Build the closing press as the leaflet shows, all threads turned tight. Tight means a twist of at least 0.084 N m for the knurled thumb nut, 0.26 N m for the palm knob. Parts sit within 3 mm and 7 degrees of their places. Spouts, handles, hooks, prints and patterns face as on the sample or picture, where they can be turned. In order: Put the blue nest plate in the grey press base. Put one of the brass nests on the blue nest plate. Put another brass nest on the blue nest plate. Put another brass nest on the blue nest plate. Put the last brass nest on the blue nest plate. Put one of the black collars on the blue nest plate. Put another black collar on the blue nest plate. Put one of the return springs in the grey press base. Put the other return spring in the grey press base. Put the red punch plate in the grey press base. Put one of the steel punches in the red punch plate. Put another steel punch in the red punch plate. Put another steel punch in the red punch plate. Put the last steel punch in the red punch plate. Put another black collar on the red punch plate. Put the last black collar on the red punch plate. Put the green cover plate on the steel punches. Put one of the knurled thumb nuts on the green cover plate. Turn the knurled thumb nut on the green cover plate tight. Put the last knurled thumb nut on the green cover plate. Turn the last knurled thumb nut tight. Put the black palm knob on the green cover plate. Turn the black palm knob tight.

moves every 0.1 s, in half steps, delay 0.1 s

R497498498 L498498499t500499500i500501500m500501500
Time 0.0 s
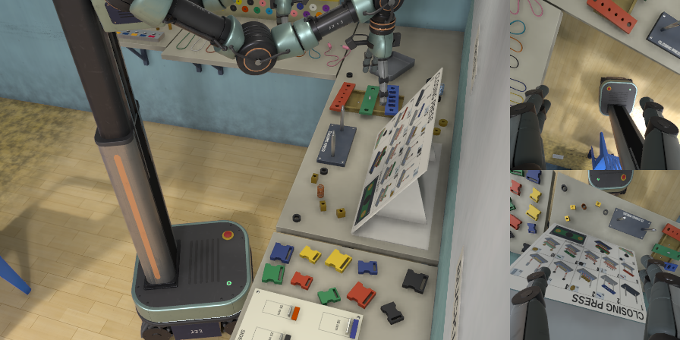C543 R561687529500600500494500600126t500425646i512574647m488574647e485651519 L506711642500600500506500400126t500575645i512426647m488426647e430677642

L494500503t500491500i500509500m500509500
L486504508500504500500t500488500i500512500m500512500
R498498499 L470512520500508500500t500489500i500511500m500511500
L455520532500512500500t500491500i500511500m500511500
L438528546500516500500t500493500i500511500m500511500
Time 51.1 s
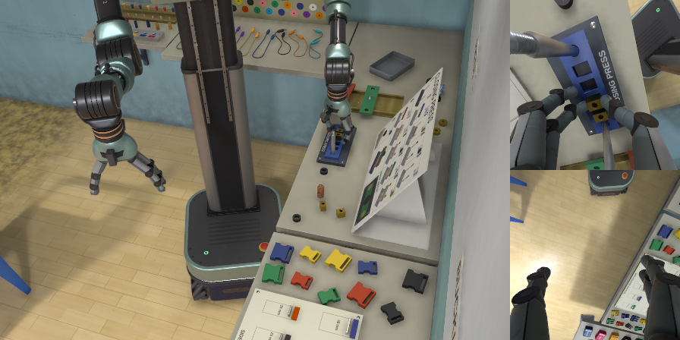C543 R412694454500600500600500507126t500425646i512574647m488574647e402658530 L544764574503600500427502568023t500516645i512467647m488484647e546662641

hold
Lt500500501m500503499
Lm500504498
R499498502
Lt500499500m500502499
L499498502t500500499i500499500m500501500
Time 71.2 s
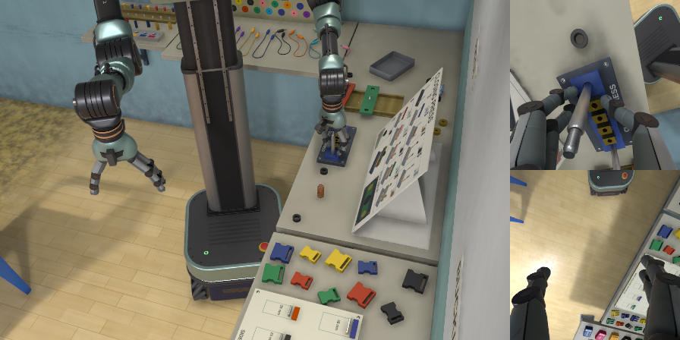C543 R412694454500600500600500507126t500425646i512574647m488574647e402658530 L539764561504600500426503568024t500516646i512467647m488483647e537672633

L499502502t500498500m500509497
hold
Lt500499500m500503499
L499500502t500501500m500498500
Lt500502500i500498500m500497500
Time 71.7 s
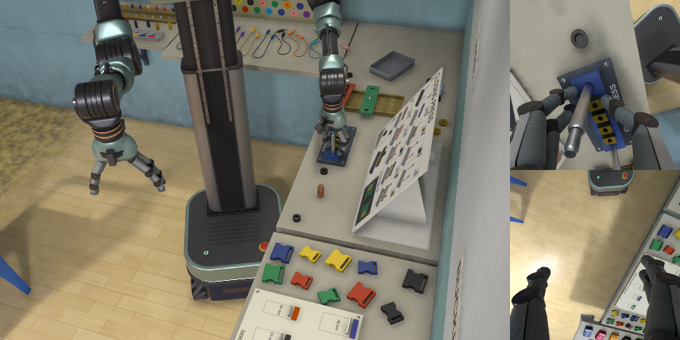C543 R412694454500600500600500507126t500425646i512574647m488574647e402658530 L539764561504600500426503568024t500517646i512467647m488483648e537672633

Lt500504500i500496500m500496500
L498490503t500505500i500494500m500495500
L497476501t500515500i500492500m500488499
L492456489i500496500m500490499
L485442473t500508500i500500499m500493499
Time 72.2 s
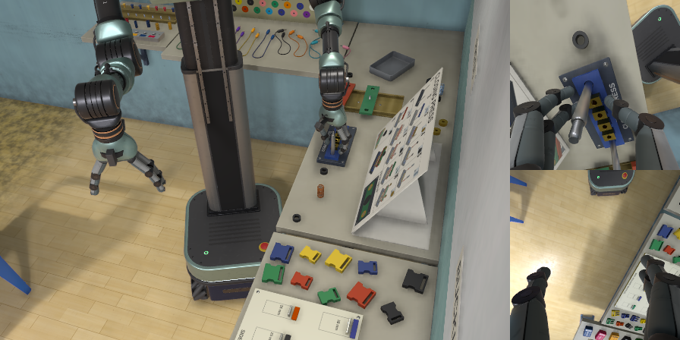C543 R412694454500600500600500507126t500425646i512574647m488574647e402658530 L539761561504600500426503568041t500526646i512461647m488474647e538671634

L472450448i500504500m500498500
L459468422499500502500i500506500
L451484407i500507500
L450492401i500507500
L449498403
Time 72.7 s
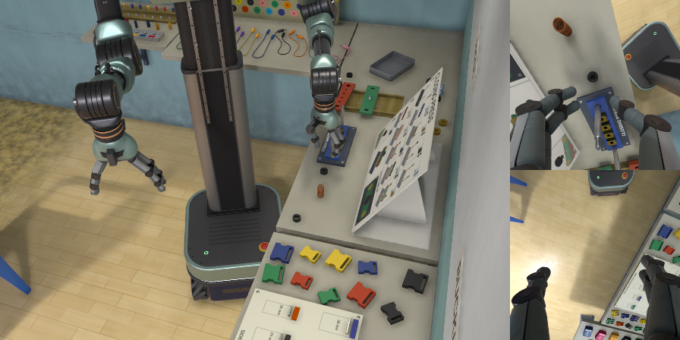C543 R412694454500600500600500507126t500425646i512574647m488574647e402658530 L530753543503600500426502568045t500531646i512466647m488470647e531679624

L449502406499500502500
L451504407
L452506405499500502500
L453510408
L451514407499500502500
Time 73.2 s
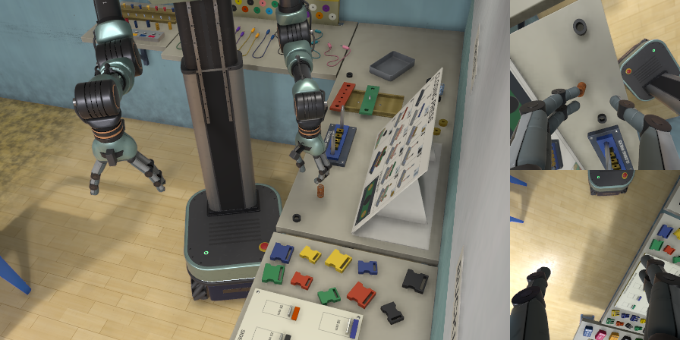C543 R412694454500600500600500507126t500425646i512574647m488574647e402658530 L517754517502600500426501567043t500530646i512470647m488470647e512687600

L453518415
L459522420
L468526439
L477528455499500502500
L488524477
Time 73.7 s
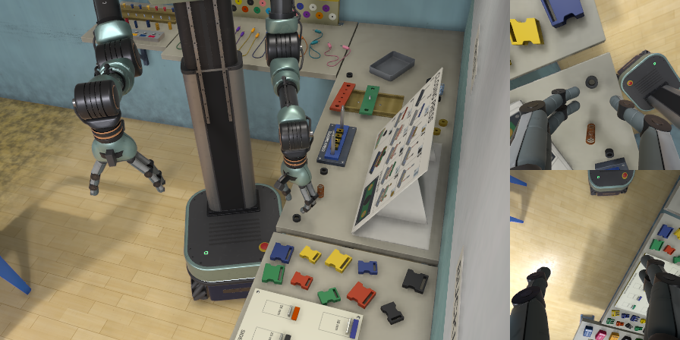C543 R412694454500600500600500507126t500425646i512574647m488574647e402658530 L507760497501600500426501568043t500530646i512470647m488470647e503685576

L494518490
hold
hold
L501498503
hold
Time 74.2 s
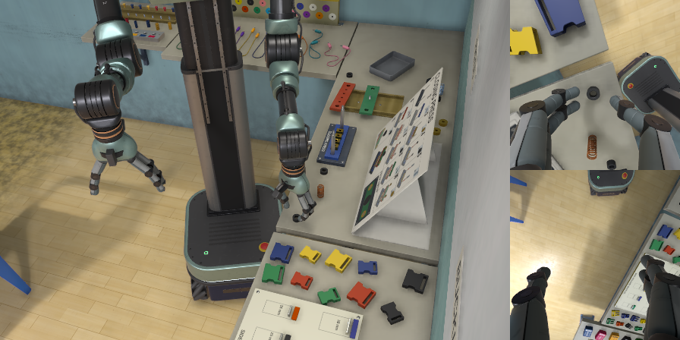C543 R412694454500600500600500507126t500425646i512574647m488574647e402659530 L506764495500600500426500567043t500530646i512470647m488470647e502683571

hold
L499498502
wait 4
L501504503t500495500i500505500m500506500
L501514503
L501522503t500495500i500505500m500506500
L501526503t500495500i500505500m500506500
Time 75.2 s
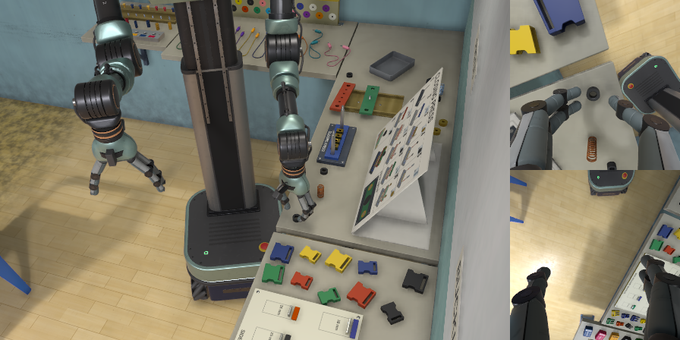C543 R412694454500600500600500507126t500425646i512574647m488574647e402658530 L506765495500600500426500568037t500527646i512473647m488474647e503683571

L502522501t500495500i500505500m500506500
L501514503t500495500i500505500m500506500
Lt500495500i500505500m500506500
L499500502t500495500i500505500m500506500
Lt500495500i500505500m500506500
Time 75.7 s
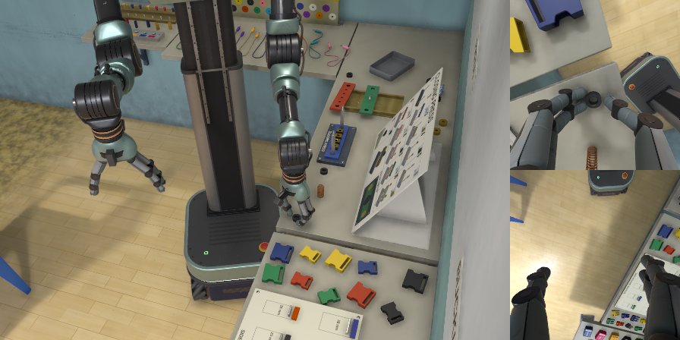C543 R412694454500600500600500507126t500425646i512574647m488574647e402658530 L506770495500600500426500567022t500520646i512480647m488482647e503682569

Lt500495500i500505500m500506500
Lt500500499i500505500m500501499
Li500505500
Li500505500
L499496502t500498500i500501500m500502500
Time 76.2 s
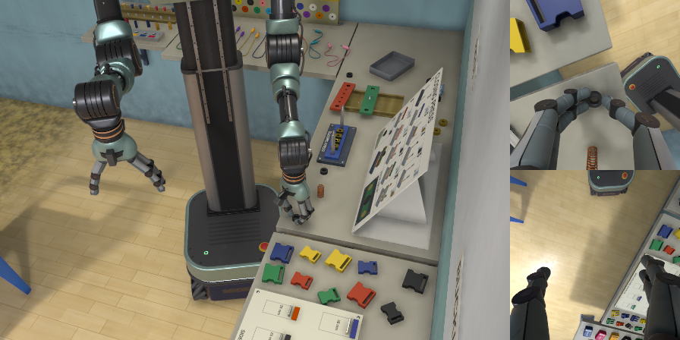C543 R412694454500600500600500507126t500425646i512574647m488574647e402658530 L506770495500600500426500567016t500519646i512486647m488484647e503682569

L501486503t500493498i500502499m500506499
L502470508500498500500t500488496i500505497m500509497
L505450528500492500500t500490496i500506497m500508497
L510436549500486500500i500507497m500508497
L515428572500480500500t500491497m500509497
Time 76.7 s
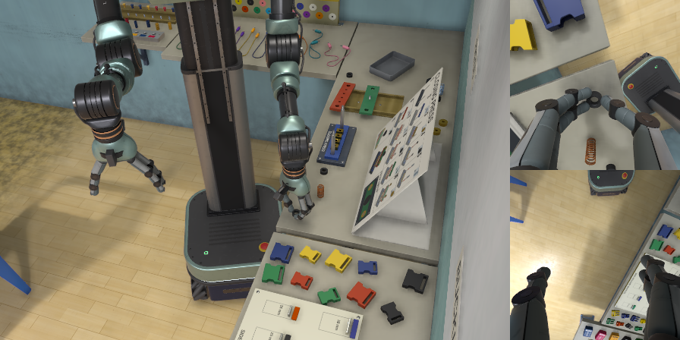C543 R412694454500600500600500507126t500425646i512574647m488574647e402658530 L506765497500600500425500566013t500517645i512487646m488485647e503684574

L519428586500478500500t500489496i500508497
L521434594500478500500t500488496i500509497m500511496
L522436597502478501500
L523440599503478499500
L522442597503478499500t500488495
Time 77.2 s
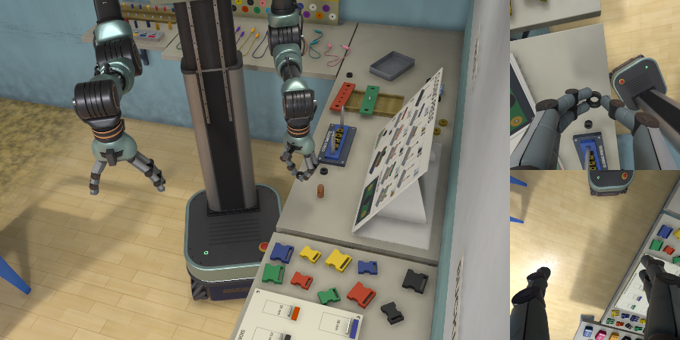C543 R412694454500600500600500507126t500425646i512574647m488574647e402658530 L511747518500600499414500551012t500516645i512488646m488486647e506688598

L522446597501480498500
L521450594500480500500
L517462580502484501500
L514472565502488501500
L509486542502492501500
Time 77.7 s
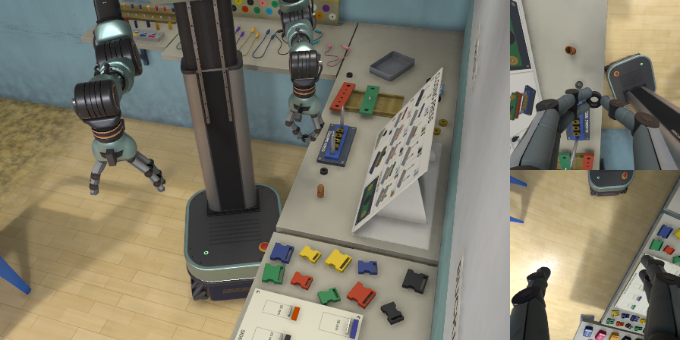C543 R412694454500600500600500507126t500425646i512574647m488574647e402658530 L516734541500600499406501535012t500516645i512488646m488486647e517684621

L505496523500494500500
L500500512
L499500506
hold
hold
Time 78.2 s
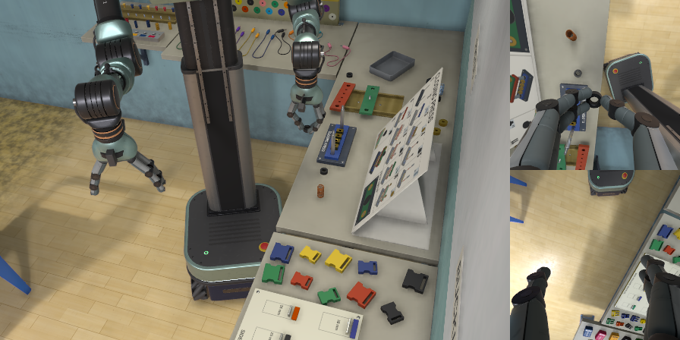C543 R412694454500600500600500507126t500425646i512574647m488574647e402658530 L518733547500600499405500531012t500516645i512488646m488486647e522680627

hold
hold
B499505504
B497517514
B494532527
B491543536
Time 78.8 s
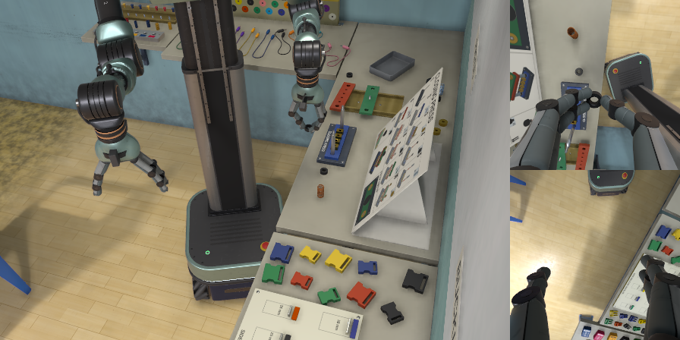C543 R416695454500600500600500508126t500425646i512574647m488574647e406658530 L520733549501600500404501529012t500516645i512488646m488486647e524680629

B491545538
B493538533
B496523521
Lm500512495
hold
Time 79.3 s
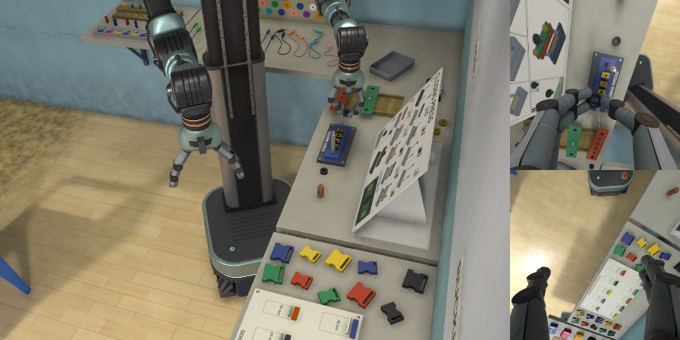C543 R458693459498600500598502520126t500425646i512574647m488574647e435658531 L550734565499600499402499518012t500516645i512488646m488486647e541680644

hold
hold
hold
hold
hold
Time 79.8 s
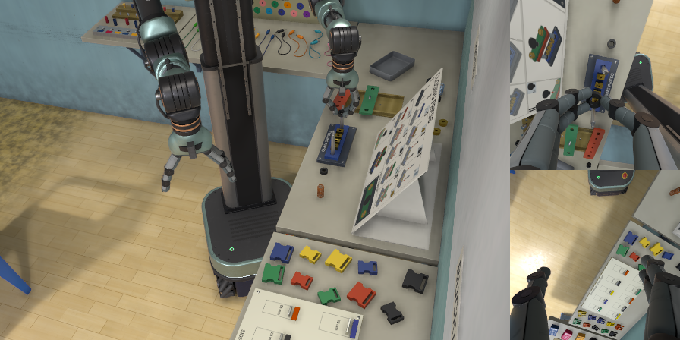C543 R453694457500600500598500520126t500425646i512574647m488574647e434658531 L545733563501600500402501518012t500516645i512488646m488486647e540680643

hold
hold
hold
R499498502 L499498511500498500500
L503498524500494500500
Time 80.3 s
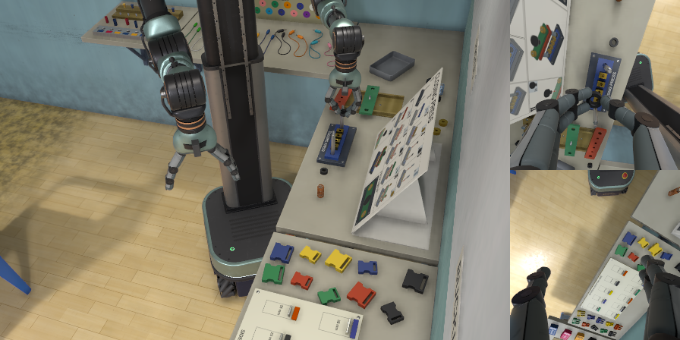C543 R454694457500600500598500520126t500425646i512574647m488574647e434658531 L546733564500600500402500518012t500516645i512488646m488486647e540680643

L504498546500490500500
L503496561500486500500
L501496572500484500500
L501498572500482500500
L501502564500484500500
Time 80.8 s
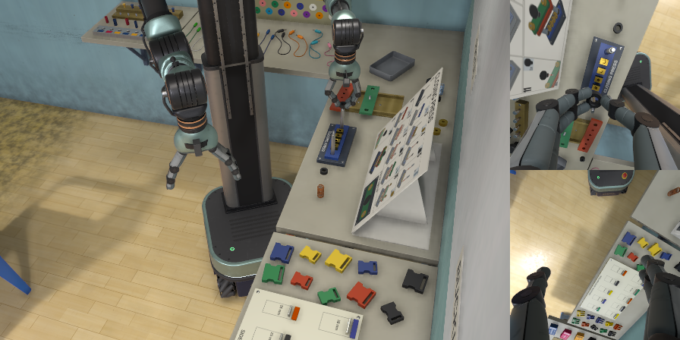C543 R454694458500600500598500520126t500425646i512574647m488574647e434658531 L547732575500600500400500509012t500516645i512488646m488486647e548672655

L501504548500488500500
L500506530500492500500
L500508516
L501506507500498500500
hold
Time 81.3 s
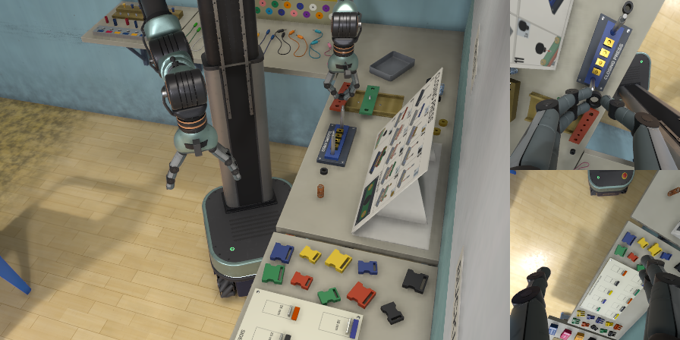C543 R454694458500600500598500520126t500425646i512574647m488574647e434658531 L548734586500600500400500499012t500516645i512488646m488486647e556662664

hold
hold
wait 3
L501508503
L503516504
L503524504
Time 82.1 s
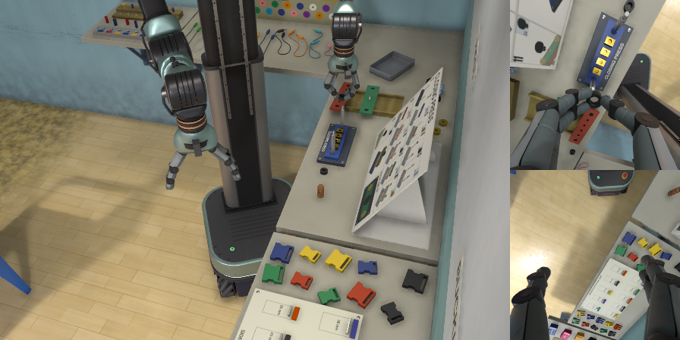C543 R454694458500600500598500520126t500425646i512574647m488574647e434658531 L548735586500600500400500499012t500516645i512488646m488486647e556662664

L503528504
L501530503
L499530502
L499536502
L499546502t500489496m500512495
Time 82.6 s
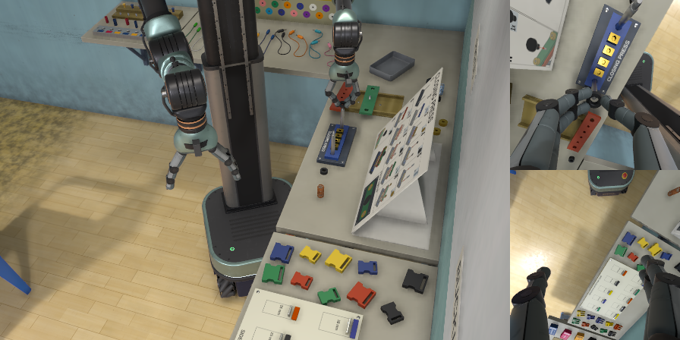C543 R454694458500600500598500520126t500425646i512574647m488574647e434658531 L549743587500600500400500498012t500516645i512488646m488486647e551664664

L498560503
L497572501500500500500
L497568501
L497556501
L499536502
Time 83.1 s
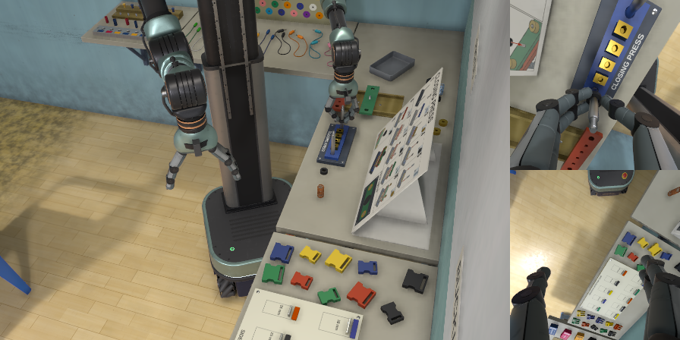C543 R454694458500600500598500520126t500425646i512574647m488574647e434658531 L549759587500600500400500498012t500517645i512488646m488486646e542670660

L499522502
L499510502
L497502501
hold
hold
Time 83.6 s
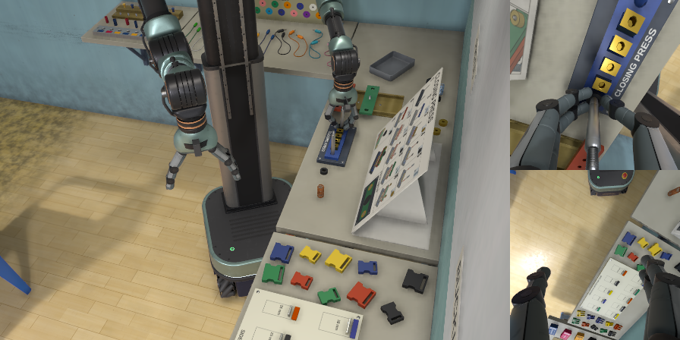C543 R454694458500600500598500520126t500425646i512574647m488574647e434658531 L549764587500600500400500498012t500517645i512488646m488486646e539672658

Lt500494498i500504498m500506498
L499496502t500499500i500501500m500501500
Lt500502500i500498500m500499500
L499496502t500503500i500497500m500498500
L497486501t500504500i500496500m500496500
L499468502t500508500i500490500m500492500
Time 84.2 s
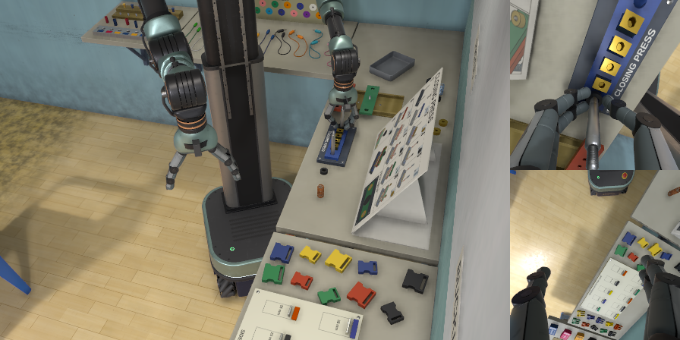C543 R454694458500600500598500520126t500425646i512574647m488574647e434658531 L549764587500600500400500498017t500519646i512486646m488484647e540672659

L499440502t500511500i500485500m500485499
L501414503m500489500
L508398507i500492500
L521402512m500498500
L547440519
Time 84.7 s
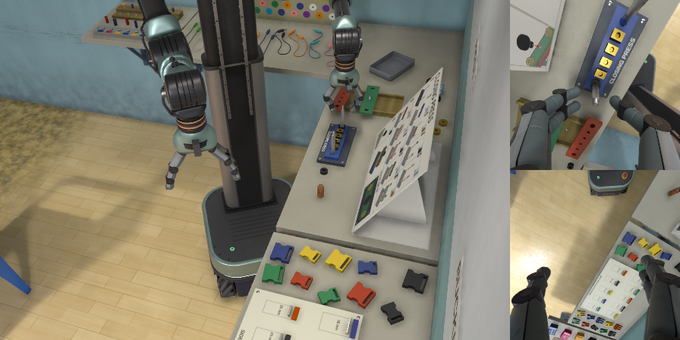C543 R454694458500600500598500520126t500425646i512574647m488574647e434658531 L550745587500600500400500498042t500530646i512471647m488471647e549666663

L571484525
L589516529
L598530529
L596536528
L594536529500504500500
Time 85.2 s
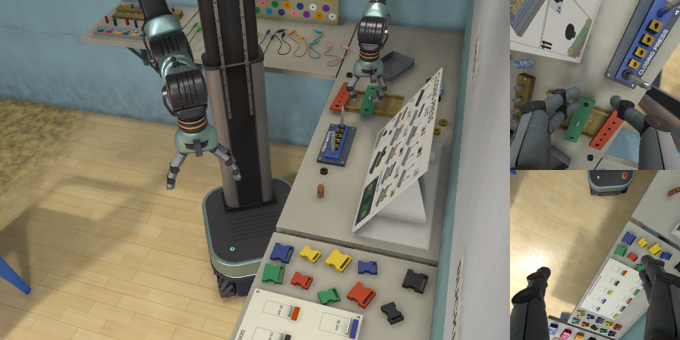C543 R455694458500600500598500520126t500425646i512574647m488574647e434658531 L571745594500600500400500498043t500531646i512471647m488471647e585641657

L589530529500512500500
L579524527499526497500
L572520526499536497500
L570518527500538500500
L570514530500538500500
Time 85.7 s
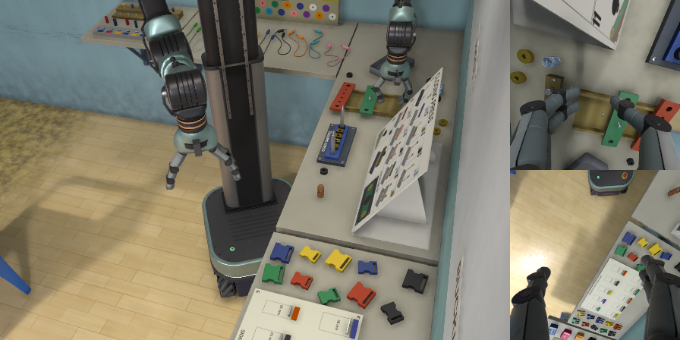C543 R454694458500600500598500520126t500425646i512574647m488574647e434658531 L593752600500600500402500518043t500531646i512471647m488471647e595631650

L569512532500538500500
L569510532501540498500
L568510533501540498500
L566508537500540500500
L567506540498540499500
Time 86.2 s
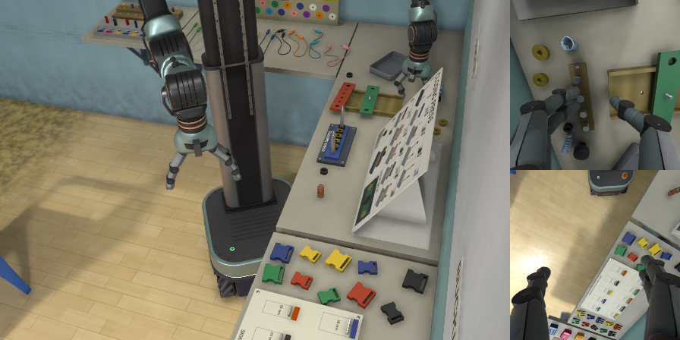C543 R454694458500600500598500520126t500425646i512574647m488574647e434658531 L611756608500600501414500550043t500531646i512471647m488471647e596629647

L567502540498540499500
L566502541500540500500
L563502544500540500500
L562504548501542498500
L554510546501538498500
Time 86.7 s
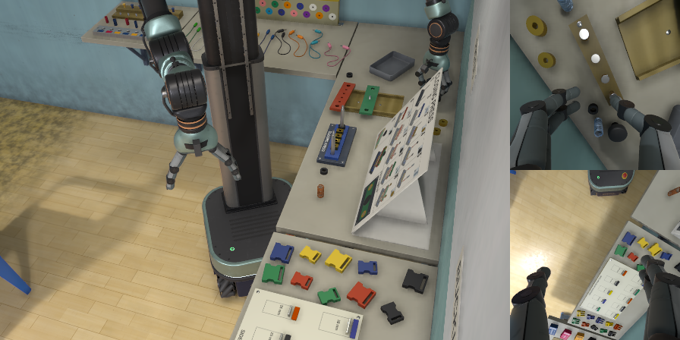C543 R454694458500600500598500520126t500425646i512574647m488574647e434658531 L629757619500600500436500577043t500531646i512471647m488471647e595632648

L544522540501534498500
L525526530500526500500
L507524516
L502516505
L499506502501502498500
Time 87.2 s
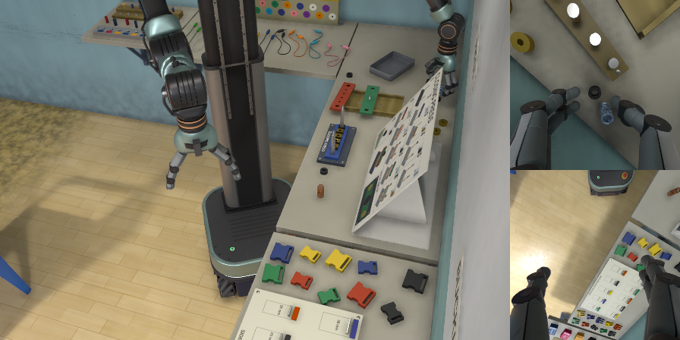C543 R454694458500600500598500520126t500425646i512574647m488574647e434658531 L637763626500600500454500589043t500531646i512471647m488471647e590644647

L497498501
hold
hold
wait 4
L498504503t500495500i500505500m500505500
L497512505
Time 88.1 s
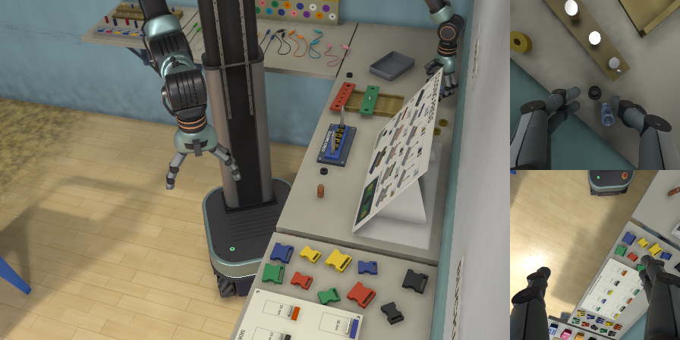C543 R454694458500600500598500520126t500425646i512574647m488574647e434658531 L638764626500600500455500589043t500531646i512471647m488471647e589645647

L497522505t500495500i500505500m500505500
L497526501t500495500i500505500m500505500
L497522501t500495500i500505500m500505500
L496514500t500495500i500505500m500505500
L497506501t500495500i500505500m500505500
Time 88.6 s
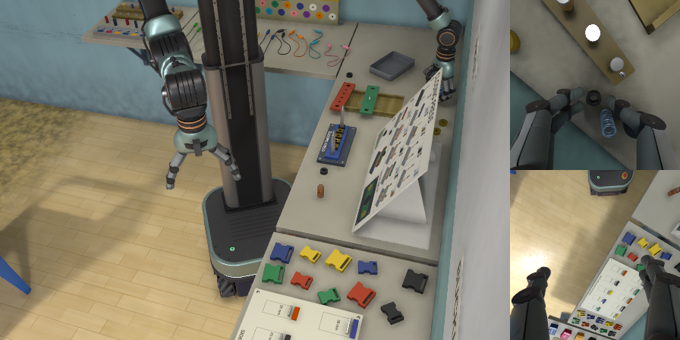C543 R454694458500600500598500520126t500425646i512574647m488574647e434658531 L637769627500600500455500589029t500523646i512478647m488477647e586652644

Lt500495500i500505500m500505500
Lt500495500i500505500m500505500
Lt500495500i500505500m500505500
Lt500499500i500505500m500501500
Li500505500
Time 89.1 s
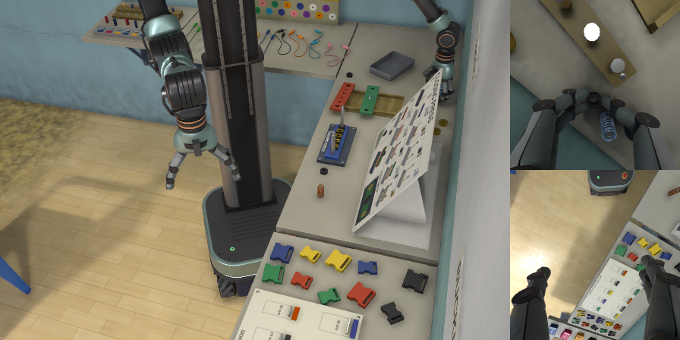C543 R454694458500600500598500520126t500425646i512574647m488574647e434658531 L637770627500600500455500589017t500518646i512484647m488483647e586653643

Li500505500m500500499
L499496502i500506500
L499486502i500506500
L497470501i500507499
L486448492498498499500t500498499i500505499
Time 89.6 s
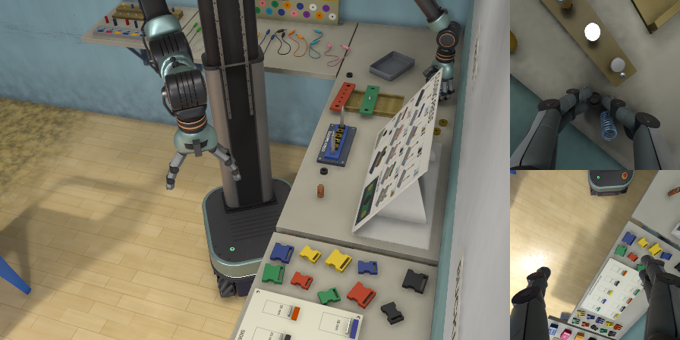C543 R454694458500600500598500520126t500425646i512574647m488574647e434658531 L637770626500600500455500589016t500519646i512488648m488483646e586652644

L468436480t500493497i500506497m500503499
L438442463500494500500t500488495i500509495m500507498
L416460449500490500500t500485494i500512494m500509497
L404478442499488502500
L403486440499488502500
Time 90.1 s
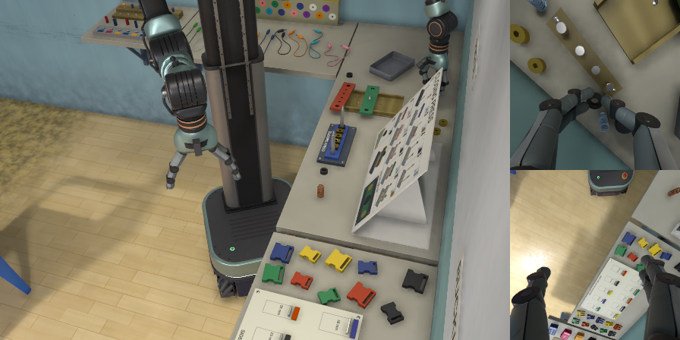C543 R454694458500600500598500520126t500425646i512574647m488574647e434658531 L627757620501600500451500587012t500517645i512491647m488484646e596631648

L405492440499488502500t500492497i500507497m500506498
L406494443499488502500
L402494441500488500500
L407494441500488500500
L407492437500488500500
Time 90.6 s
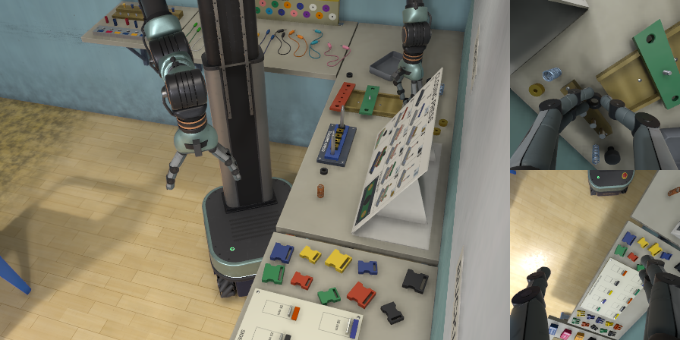C543 R454694458500600500598500520126t500425646i512574647m488574647e434658531 L602755604500600500443500582012t500517645i512490647m488484646e595632649

L408490440499488502500
L408486440499490502500
L408484440500490500500
L407478437500488500500
L408474440500488500500
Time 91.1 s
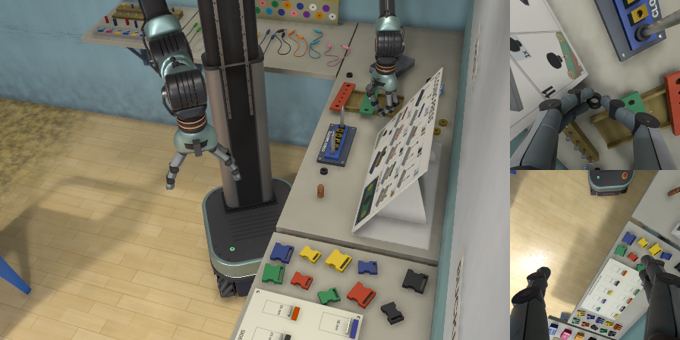C543 R454694458500600500598500520126t500425646i512574647m488574647e434658531 L578753587500600500435500576012t500517645i512490647m488484646e579652655

L409470438500490500500
L414466441500490500500
L417458440500490500500
L419454439500490500500
L426452443500490500500
